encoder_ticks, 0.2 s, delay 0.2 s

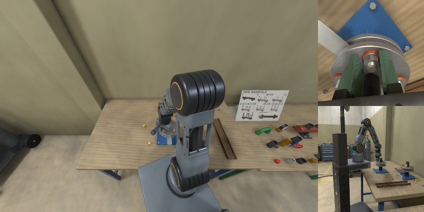R joints 5 13 141 0 26 -133, 345 -25 971, 0 0 -100, 79 61 0, 25. Torso joints 583. Base. Head -21 48. Camera 14 138 1610, 63 -24 -74, -36 -93 0
2106,2194,3651,2051,2349,532,25,583,0,0,2048,1810,2591

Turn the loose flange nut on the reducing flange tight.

2106,2194,3651,2052,2349,531,0,583,0,0,2048,1810,2591
